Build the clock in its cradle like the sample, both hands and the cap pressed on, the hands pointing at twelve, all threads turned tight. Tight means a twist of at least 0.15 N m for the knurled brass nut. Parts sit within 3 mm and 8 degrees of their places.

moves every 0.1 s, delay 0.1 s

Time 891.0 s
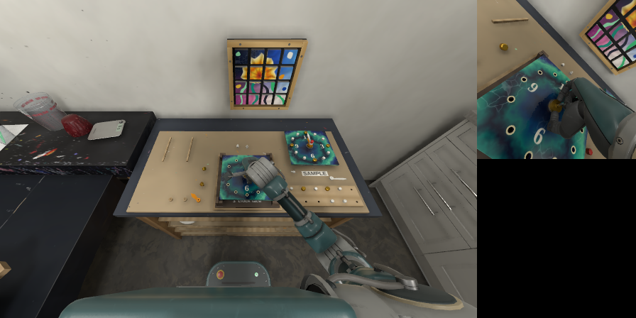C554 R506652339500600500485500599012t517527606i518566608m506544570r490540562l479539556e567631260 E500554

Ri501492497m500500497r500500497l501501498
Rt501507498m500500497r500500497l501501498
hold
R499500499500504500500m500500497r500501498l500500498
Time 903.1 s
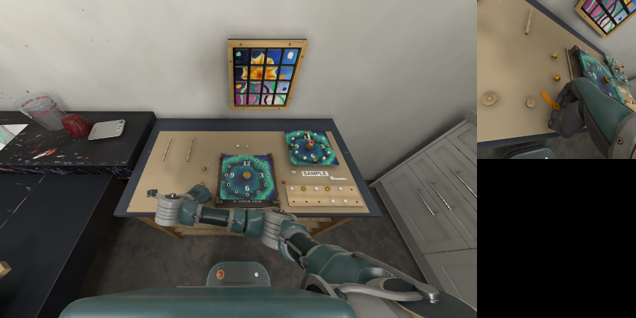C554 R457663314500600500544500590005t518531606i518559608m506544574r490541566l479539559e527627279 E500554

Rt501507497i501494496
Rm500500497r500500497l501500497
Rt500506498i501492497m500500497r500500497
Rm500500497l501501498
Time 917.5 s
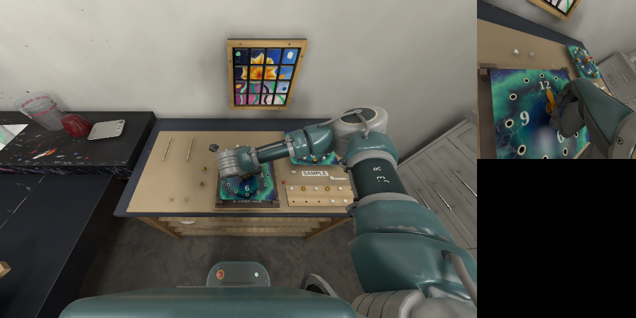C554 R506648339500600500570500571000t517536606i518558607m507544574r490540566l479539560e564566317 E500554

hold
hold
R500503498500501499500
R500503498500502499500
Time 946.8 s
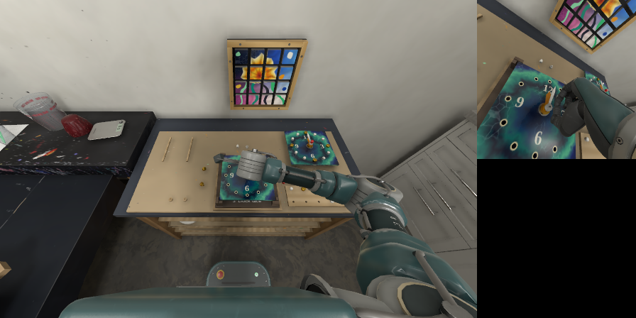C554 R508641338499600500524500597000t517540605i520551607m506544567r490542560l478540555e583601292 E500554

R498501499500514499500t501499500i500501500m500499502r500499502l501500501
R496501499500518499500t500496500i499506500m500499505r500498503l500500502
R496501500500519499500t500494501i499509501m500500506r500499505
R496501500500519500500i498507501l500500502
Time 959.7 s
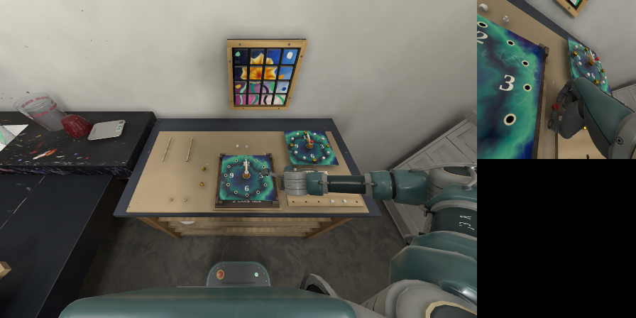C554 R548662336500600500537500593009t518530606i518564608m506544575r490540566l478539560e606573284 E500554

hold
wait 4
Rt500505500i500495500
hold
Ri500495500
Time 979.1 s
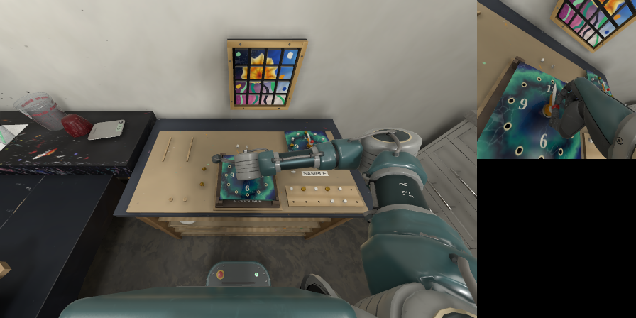C554 R506644340500600500525500597002t518534606i519558608m507545563r490543555l478542550e581573308 E500554

Rt499498500i499502500
Rt500497501i500503500
Rt500497500i500503500
R499499499
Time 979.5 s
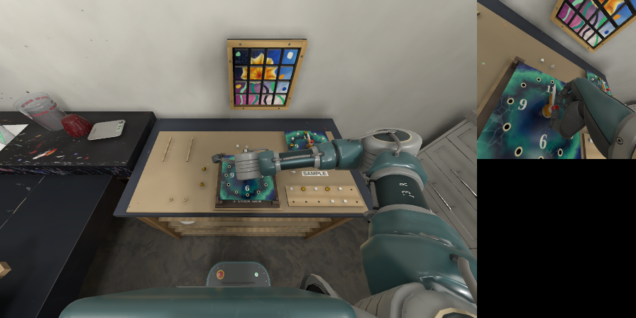C554 R507644340500600500525500597007t517530607i518561608m507545563r490543555l478542550e580573307 E500554

R499496499t500500499i500502500m500499502r500499502l500499501
R499494498t500501500m500499506r500499504l500499503
R499494499r500498507l501498506
R499496499t500501500m500500506l501499504
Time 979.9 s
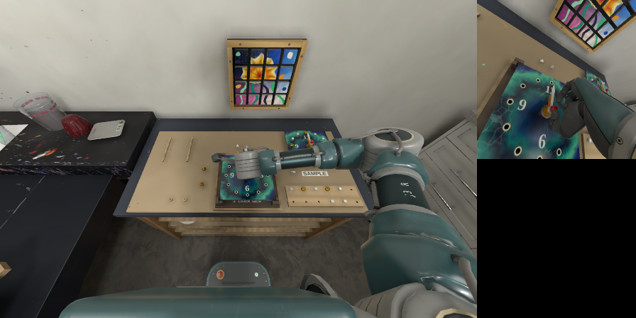C554 R506642340500600500525500597007t517531606i518563608m507544568r490541560l478540554e581572307 E500554

R499497499m500500506r500500502
R499497498r500500502l500500502
Rr500500502
hold
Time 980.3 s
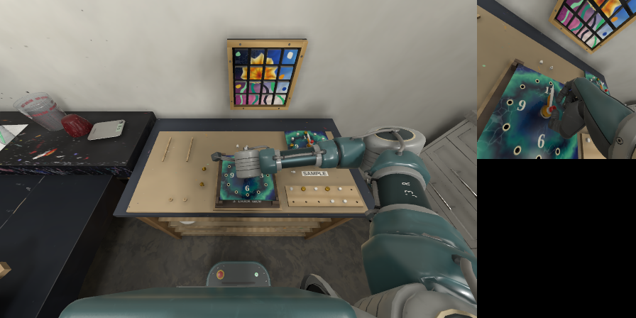C554 R506641340500600500525500597007t517531606i518563608m507544574r490541563l478540557e581572307 E500554

Rr500500502l500500502
hold
Rl501500501
Rl501499501
Rt500503500i500497500
R499500498t500505500i500495500
R499500497i500495500
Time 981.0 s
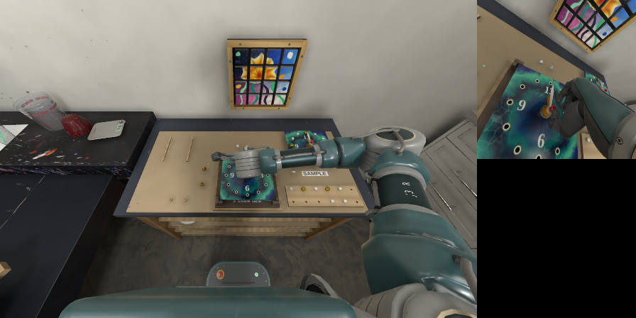C554 R506641340500600500525500597003t517534606i518560608m507544574r490541566l479539560e581572307 E500554

R499500497i500495500
R499500498i501495500
Rt500501500i501495500
R499500499t500502500i500495499
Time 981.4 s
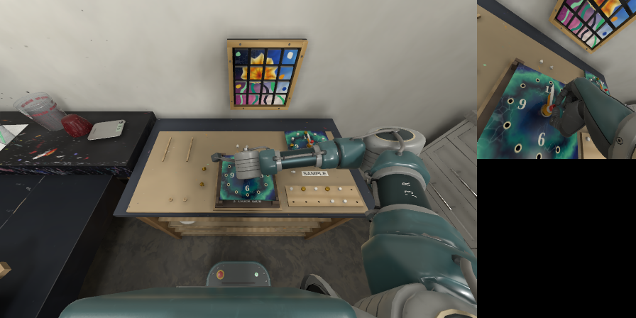C554 R506641339500600500525500597000t517536606i519555608m507544574r490541566l479539560e581572307 E500554

Rt500503500
R499500499t500504500i500498500
R499502499t500504500
R499504499t500504500
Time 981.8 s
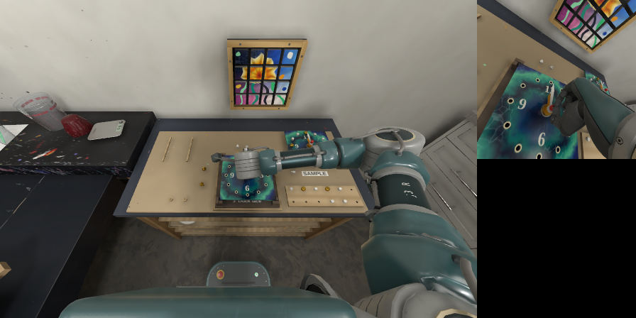C554 R506641339500600500525500597000t517540607i519552608m507544574r490541566l479539560e581572307 E500554

R499506499t501502498i501497498m500500499r500500499l500500499
R499506499t501502498m500500497r500500497l500500498
R499508499t501504498i501495498l501500497
R499510499t501508496i501492496m500500497r500500497
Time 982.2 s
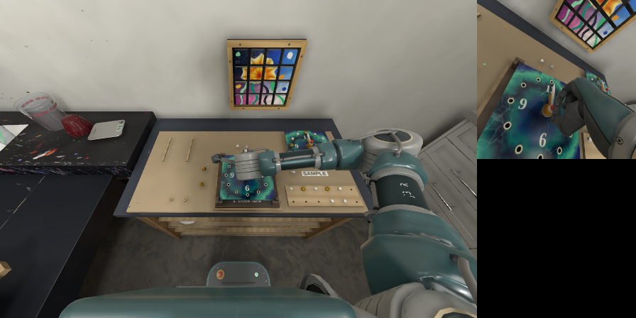C554 R506643340500600501525499597000t517540605i520551607m507544571r490541563l479539558e581574308 E500554

R499513498t502511494i502489494m500500497r500500497l501501497
R500514498m500500497
R500514498i501490495m500500497r500500497l500500498
Rm500500497l500500498
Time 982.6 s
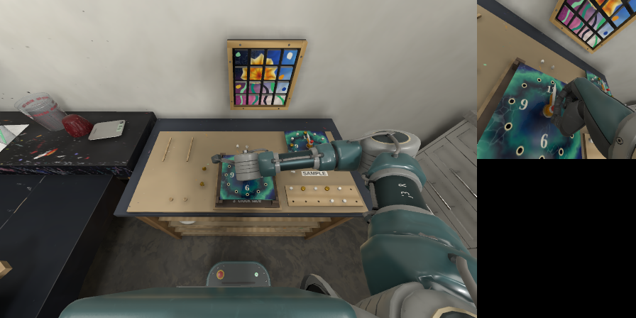C554 R506644341500600501525499597000t517540604i520550605m507544568r490540561l479540555e580574308 E500554

R501513497m500500497r500501497l500500498
Rm500500497l500501498
Rr500501498
Rm500501498r500501498l500501499
R501512497t502511496r500501499
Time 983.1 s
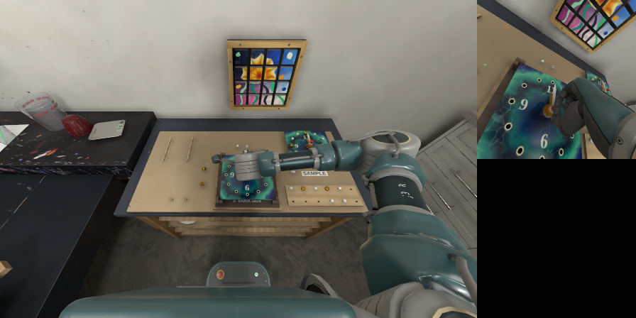C554 R506644341499600501525499597000t517540604i520550605m507544563r490542557l478541552e581574308 E500554

R501507497t502506498i501496498m500500502r500500501l500500501
R501501497t501496502i499507501m500498507r500499503l501498503
R500497498t500489502i497515502m500499507r500498507l500499504e501495501
R500494498t500490501i497515503m499500506r500499505l500499504
R499489498t500489502m499500505
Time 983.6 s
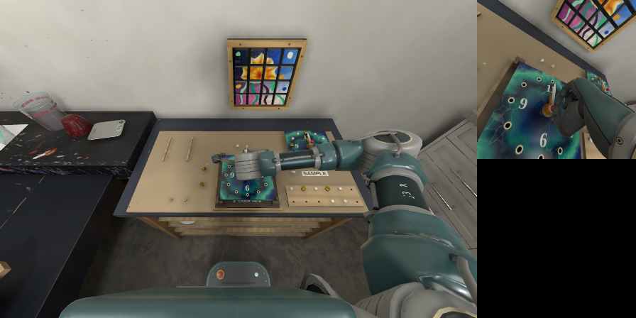C554 R506643339500600500525500597003t517534605i518561607m507543570r490540562l478539555e581573307 E500554

R499485498t500495501m500500504r500500502
R499486499t500498501r500500502l501500502
R499489499r500500502
Rr500500502
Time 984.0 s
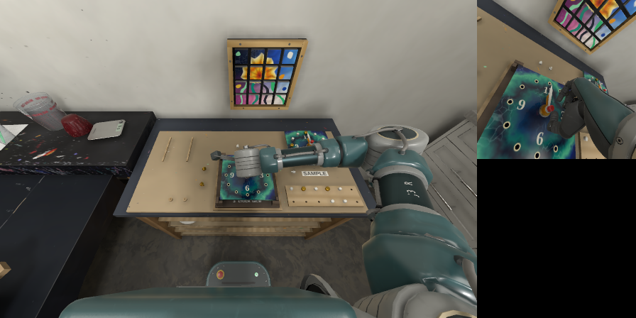C554 R506638339500600500525500597012t517527606i518566608m506543574r490540564l478539557e581571308 E500554

Rl500500501
Rl500500501
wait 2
Rt500498504i499504506m499500504
Rt500487513i500516515m499505522
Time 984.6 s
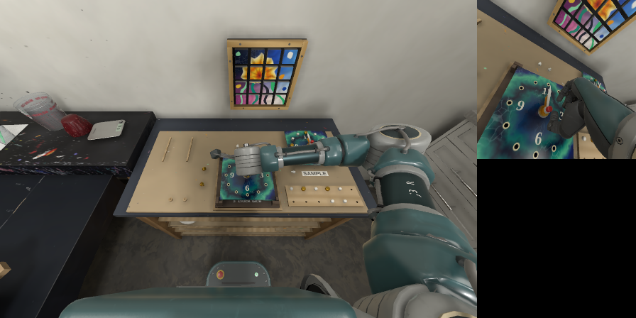C554 R506637339500600500525500597013t518527608i517567610m506543575r490540566l479539559e581570307 E500554

Rt501473517i501530516m498528543
Rt501467511i503532508m499552543
Rt498475503i505517501m500550525
Rt497487499i506508499m503535506
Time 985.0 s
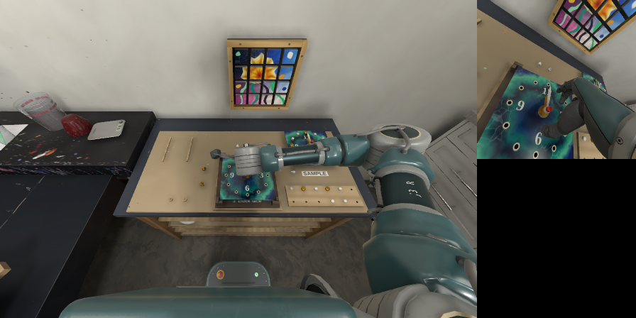C554 R506637339500600500525500597080t518496624i519602625m504582624r490540566l479539559e581570307 E500554

Rt497495499m502516500
hold
hold
B500493500
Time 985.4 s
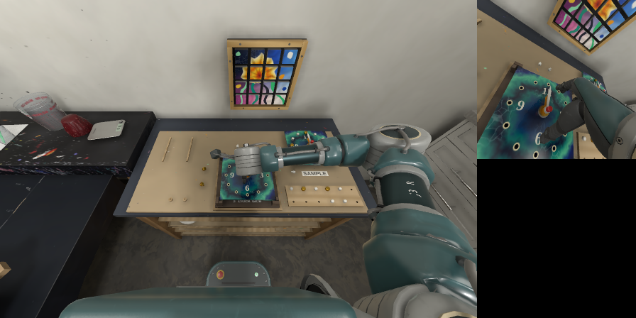C554 R506637339500600500525500597096t515488623i524604625m506606626r490540566l479539559e581570307 E500554

B500482500
B499469500
B499460500
B499454500
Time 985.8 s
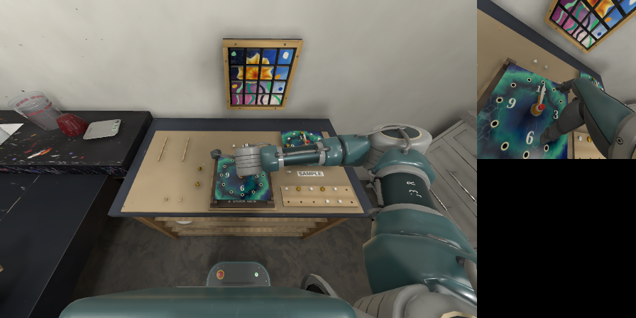C554 R507637339500600500525500597096t515488623i524604625m506606626r490540566l479539559e583570307 E500554

B499454500
B499459500
B499468500
B500481500
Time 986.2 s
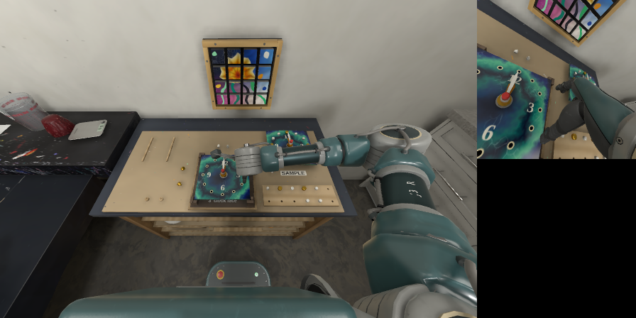C554 R506637339500600500525500597096t515488623i524604625m506606626r490540566l479539559e579570307 E500554

hold
hold
hold
hold
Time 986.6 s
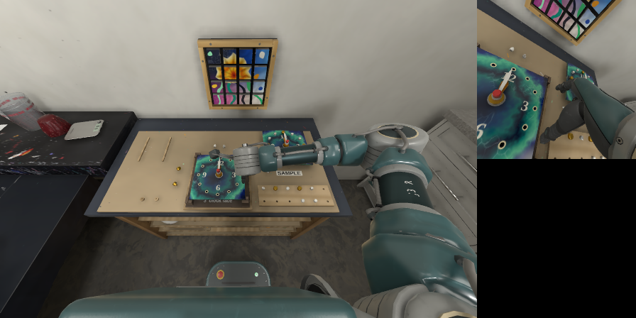C554 R506637339500600500525500597096t515488623i524604625m506606626r490540566l479539559e581570308 E500554

hold
hold
hold
hold
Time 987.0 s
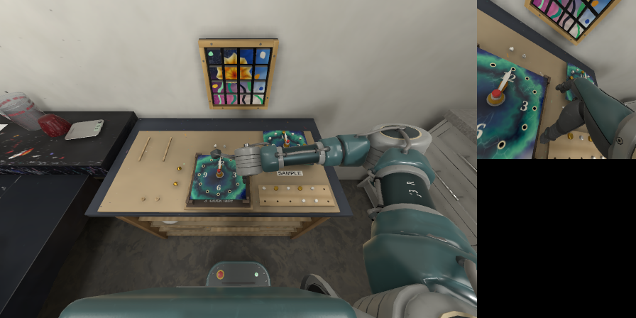C554 R507637339500600500525500597096t515488623i524604625m506606626r490540566l479539559e581570307 E500554

R502501497500499500500t500501500i500499500m500499500
R507503496500498500500t500506501i500494500m500494499
R511505494500497500500t500511501i500490500m500489500
R511506494500497500500t500515501i500491499m500488500
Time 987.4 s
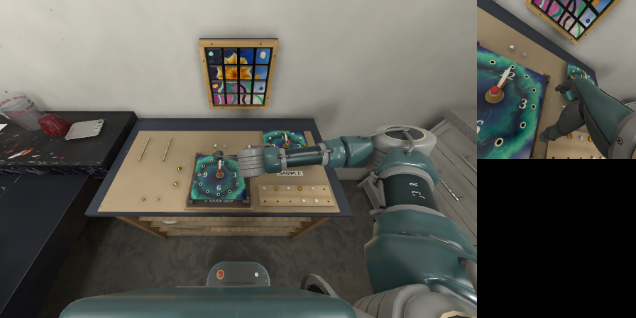C554 R509638338500600500523500597088t515494624i524596626m506599625r490540566l479539559e585570305 E500554

R512507494500497500500t500513500i500490499m500487500
R513507493500497500500t500512500i500488500m500488500
R515507492500496500500t500513500i500487500m500488500
R515508492500496500500t500513500i500487500m500488500
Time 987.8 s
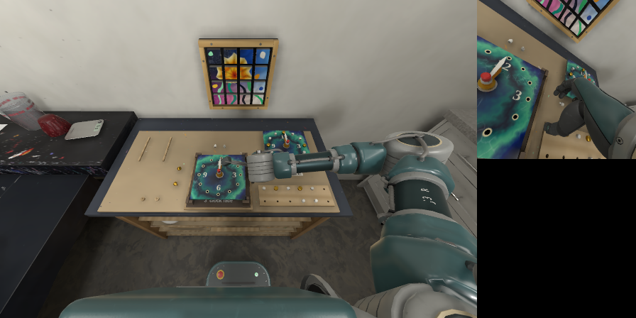C554 R514641336500600500519500598060t515509624i524583625m506585625r490540566l479539559e589571302 E500554

R517509492501496500500t500510500i500489500m500488500e518497485
R518509491501496500500t500508500i500495500m500495500
R518508491500495500500t500502500i500496500m500495500
R517509491500495500500t500503500i500498500
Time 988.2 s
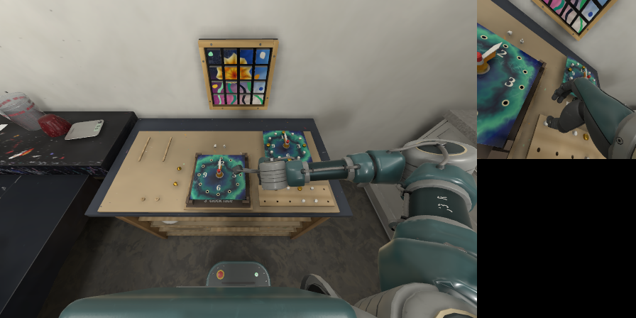C554 R521645333500600500513500599035t515522625i524572625m506573625r490540566l479539559e596570296 E500554

R516509492500496500500t500503499i500497499m500497499
R515508492500496500500t500501500i500499500m500499500
R514507493500496500500t500504499i500498500m500498500
R513507493500497500500t501510498i500496499m500495499r500500497l500500498
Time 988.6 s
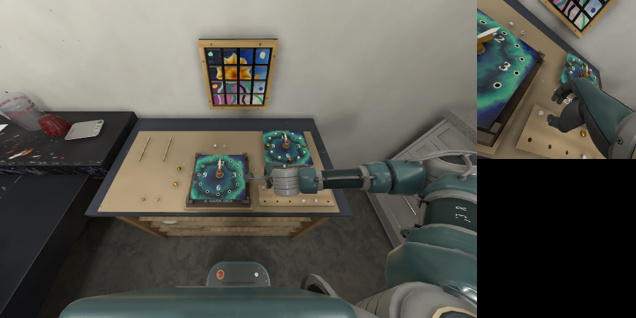C554 R529648330500600500506500600030t515524624i524569625m506570625r490540566l479539559e604570287 E500554

R512506494500497500500t500499500i500501500m500500501r499500500l500500501
R511505494500497500500m500502501l500500501
R509504495
R508504495500498500500
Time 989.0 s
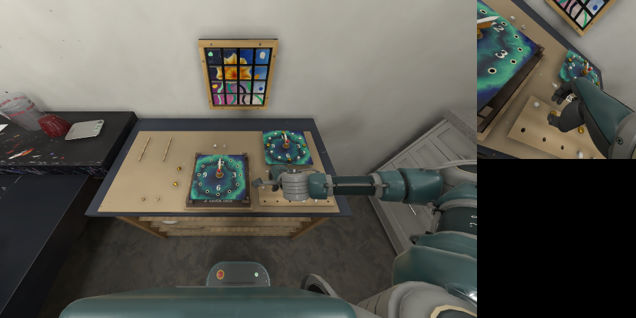C554 R534651328500600500502500600030t515524624i524569625m506570626r490540566l478539560e608570282 E500554

R507504496
R506503497500498500500
R503502498
Re500497500
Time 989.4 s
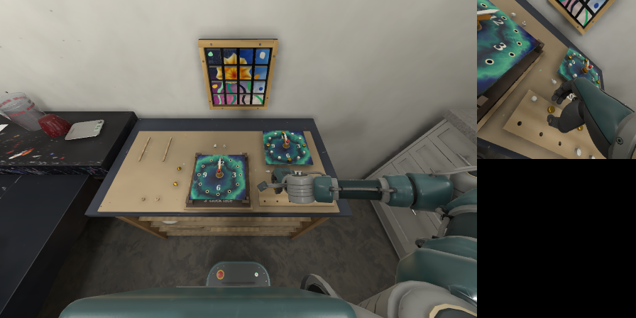C554 R537652327500600500500500600031t515524624i524569625m506570626r490540566l478539560e610569279 E500554

hold
hold
hold
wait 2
R500504500501500499500i500501500m500499499
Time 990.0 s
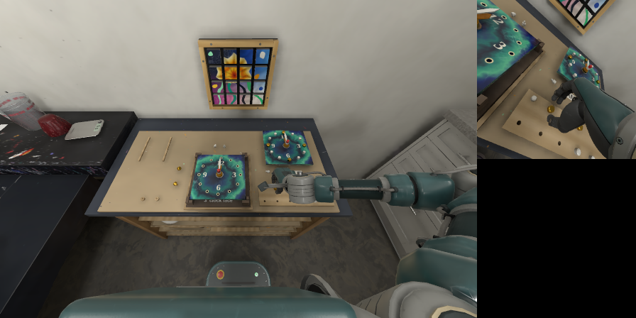C554 R537652327500600500500500600031t515524624i524569625m506570626r490540566l478539560e610569280 E500554

R501509501t500506499i500498500m500496499r500500499l501500499
R501511500t500502500i500499500m500497500r501500500l501500500
R500509499t500503500i500499500m500498500
R499505499t501510498i499495499m500495498r500501498l500500498
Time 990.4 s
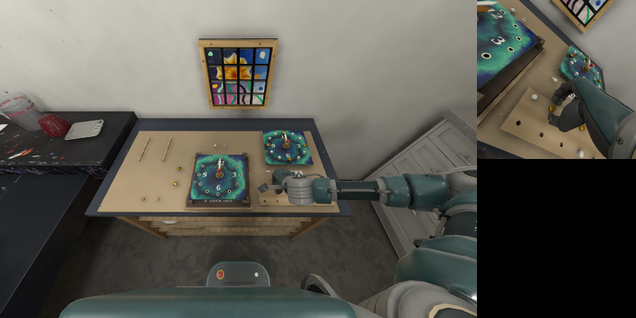C554 R537656327500600500500500600026t515527624i524568625m506567625r490540566l479539559e609570280 E500554

Rt500500501i500500501m500499500r499500500l499500500
Rt500506499i500497500m500497500r500500499l500500499
Rt499495501i501501500m500503501r500500501l500500501
Rr500500501
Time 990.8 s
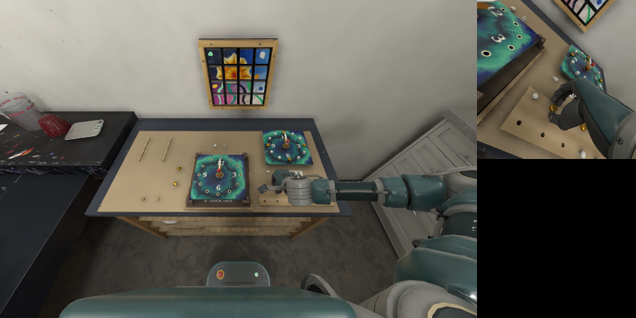C554 R537657327500600500500500600018t515532623i523566625m506564625r490540565l478539559e609571280 E500554

hold
hold
hold
R499501499
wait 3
Rt501499500
hold
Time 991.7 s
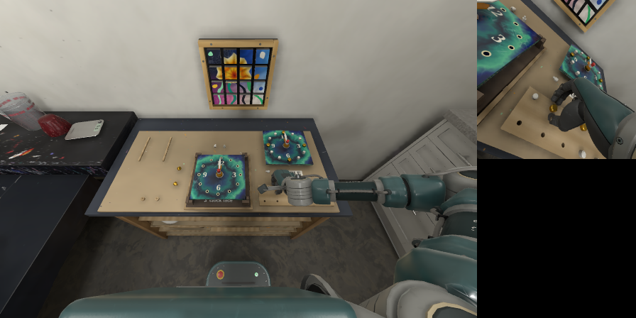C554 R537657327500600500499500600025t515527624i524567625m506567625r490540566l478539559e609571281 E500554

hold
Ri500501500
Rt501505499i499498500m500498499r500500499l501500499
Rt501511498i499495499m500495498r500500497l501500497
R499500499t502516496i499493499m500493498
Rt501510497r500500497l501500497
Rt500506498r500500497
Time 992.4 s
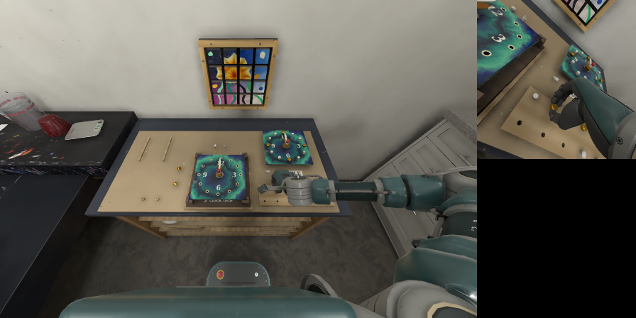C554 R537657327500600500499500600012t516535622i523562624m506562624r490540563l479539557e609571281 E500554

Rt500507498i500497499m500495499l500501498
Rt500508498i500496499r500500497l500500498
Rt501510497m499494498l500501498
Rt501511497i499496499m499494498r500501497l500501498
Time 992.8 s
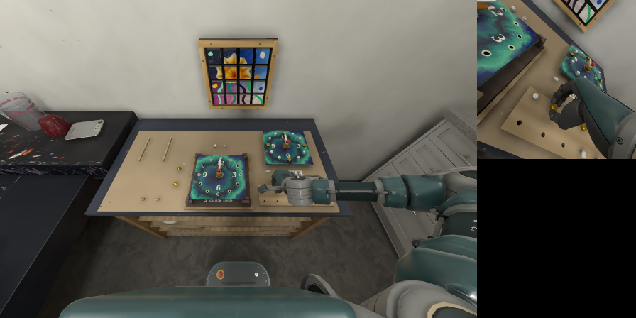C554 R537657327500600500500500600011t516535622i524561624m506562624r490540559l479540554e609571280 E500554

Rt501512497l500501498
Ri499496499m500493498
Ri499495499r500501499l500501499
Rt500513496l500501499
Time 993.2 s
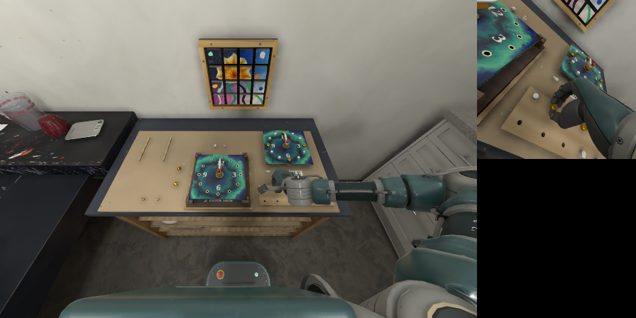C554 R537657327500600500499500600010t516536623i523561624m506561624r490541557l478541552e609571281 E500554

Rm500493497r500501499
hold
R500498500
R499495500r499501499
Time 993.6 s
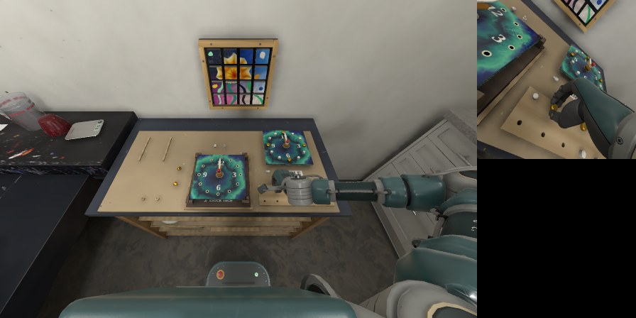C554 R537657327500600500499500600010t516535623i523560625m506561624r490542556l478542551e609571281 E500554

R499491499
R497488500
R492488503500496500500
R483490508500491500500
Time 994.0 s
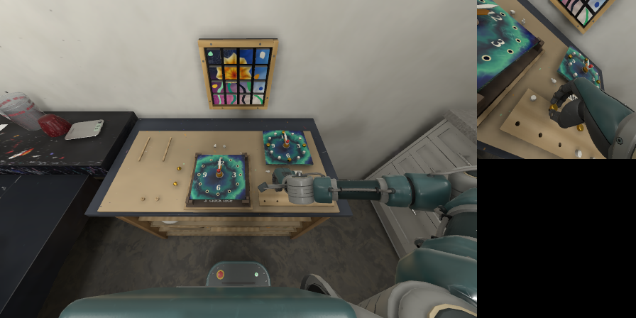C554 R536653328500600500498500600010t516536623i523561625m506561624r490543556l478542551e609569280 E500554

R474490514500485500500e490492517
R467489518500480500500e487488522
R459486523500475500500e482486527
R453483526500471500500e476481532
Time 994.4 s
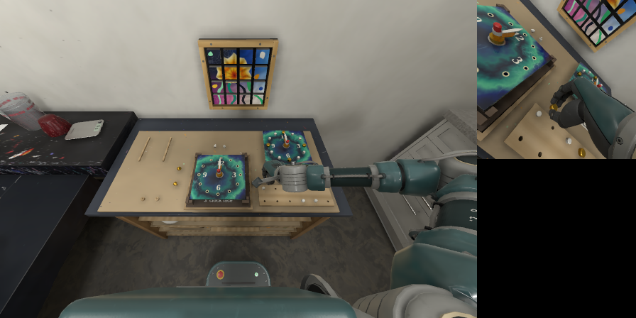C554 R524648335501600500471500596010t516536623i523561625m506561624r490543556l478542551e603565289 E500554

R448482529500468500500e469477536
R447483530500467500500e464471537
R448487529500468501500
R450491528500469501500
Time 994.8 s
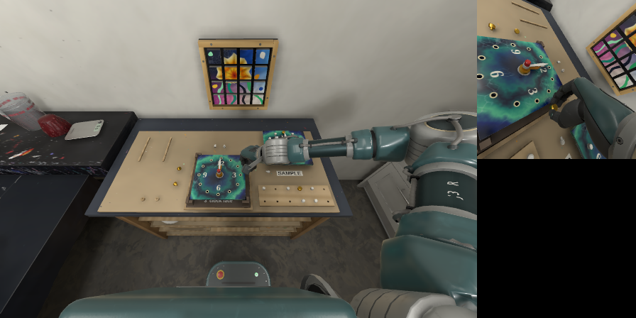C554 R503642347501600499432501573010t516536623i523561625m506561624r490543556l478542551e588554305 E500554

R456493525501473501500
R463494522502478500500e458486521
R469495519501481500500e476512512
R471500516500482500500t499513496m500492497e484533509
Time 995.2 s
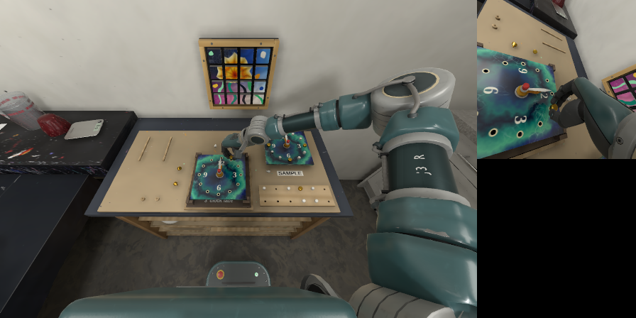C554 R487640357501600500411501546010t516536623i523561625m506561624r490543556l478542551e571548314 E500554

R472506515500482501500e483539507
R477510511501485501500e482534506
R484511507501490500500e485526504
R492507502501495500500
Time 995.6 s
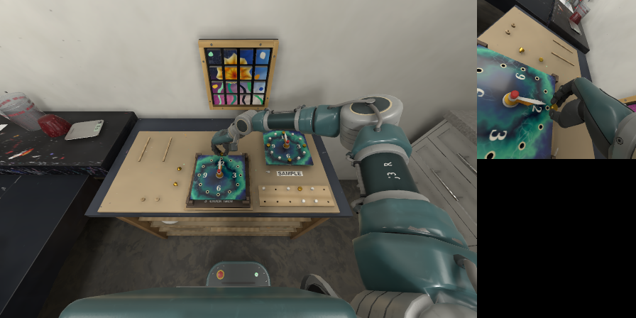C554 R478643362501600500404500527010t515536624i523560625m506561625r490543556l478542551e564561316 E500554

hold
hold
R499500499
hold
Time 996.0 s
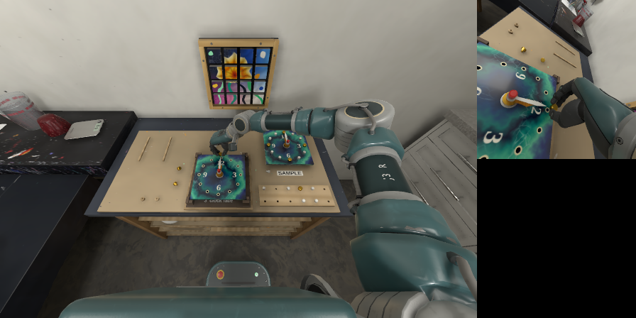C554 R477644363500600501403500526010t515536624i523560625m506561625r490543556l478542551e564562316 E500554

hold
hold
R500500496
R501501494
R500502495
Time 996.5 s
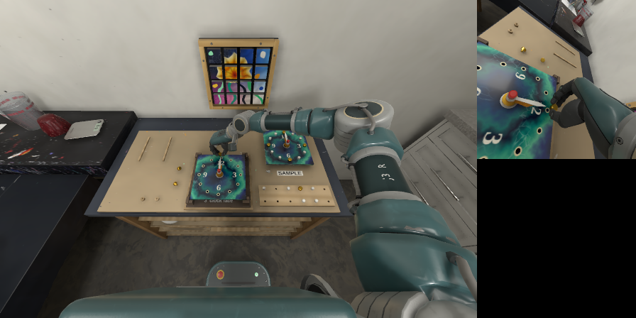C554 R477644362500600501403500526010t515536624i523560625m506561625r490543556l478542551e564562316 E500554

R499502497
R499504499
R499504499
R499504499
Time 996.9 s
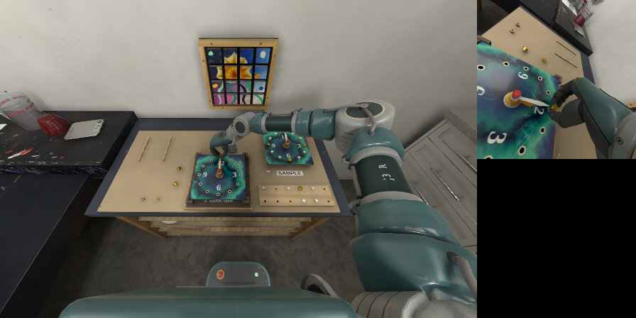C554 R477645361500600501403500526010t515536624i523560625m506561625r490543556l478542551e564563316 E500554

R499503498
R499504498
R499503498
R499502499
